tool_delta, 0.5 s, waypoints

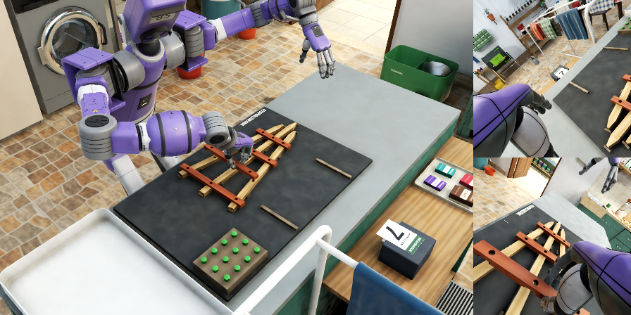R -1 926 1053, 0 100 0, 68 0 73, 15, tips 15 30 124, 24 60 125, 6 60 125, -10 43 56. L 253 778 1363, 0 100 0, -54 0 84, 96, tips 15 12 123, 21 -106 124, 4 -106 125, -13 -107 122. Base. Camera 1007, 0 65 76, 100 0 0

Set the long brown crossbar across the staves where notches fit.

R501516527500500499485t502519494i499492497m500490496r500499501 L501500499
